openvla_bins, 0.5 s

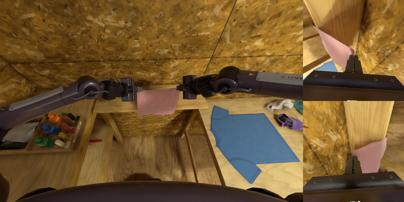R 153 -72 655, -29 -8 95, 3 100 9, 2. L -66 -63 657, 50 -9 86, -4 -100 -8, 2. Base. Head 0 52. Camera 1636, 0 -62 -79

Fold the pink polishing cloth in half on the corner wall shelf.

124 95 170 133 128 128 0 124 95 171 134 128 128 0 128 128 128 128 128
